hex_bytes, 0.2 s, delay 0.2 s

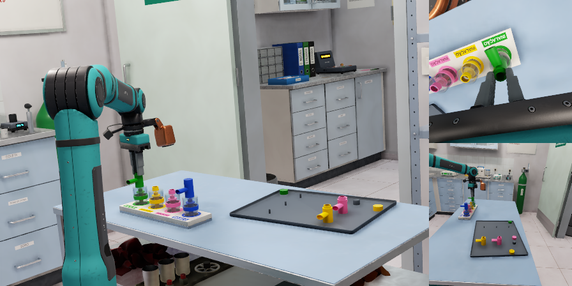R -279 401 1885, 0 100 0, -61 0 79, 19. Camera 530, -1 17 98, 100 8 0

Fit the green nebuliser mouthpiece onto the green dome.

807801802800800800B46
